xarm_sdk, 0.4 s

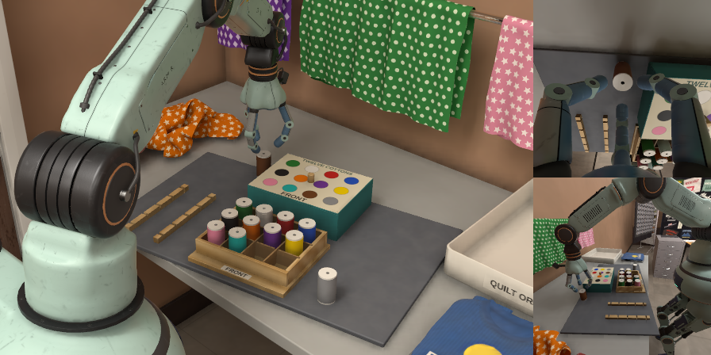R 583 247 877, 0 0 -100, -28 -96 0, 44, tips 0 -30 146, 26 15 147, -26 15 147. Base. Camera -447 -712 1603, 64 59 -50, 68 -74 0
arm.set_servo_cartesian([582.9, 246.5, 876.9, -179.9, -0.1, -16.0])
arm.set_gripper_position(262)
arm.move_thumb(0.0, -29.7, 146.5)
arm.move_index(26.0, 15.1, 146.7)
arm.move_middle(-26.0, 14.9, 146.7)
base.move(0.0, 0.0, 0.0)

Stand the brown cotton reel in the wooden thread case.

arm.set_servo_cartesian([583.6, 245.5, 870.3, -179.7, -0.4, -16.0])
arm.set_gripper_position(263)
arm.move_thumb(0.0, -29.7, 146.4)
arm.move_index(25.5, 14.7, 146.6)
arm.move_middle(-26.1, 14.9, 146.7)
